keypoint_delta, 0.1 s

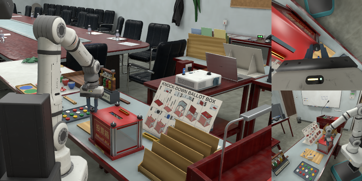R -209 573 1367, 0 100 0, -99 0 12, 24. Base. Camera 755, 1 32 95, 100 -2 0

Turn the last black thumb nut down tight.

R500500501476499505523500495 B500500500
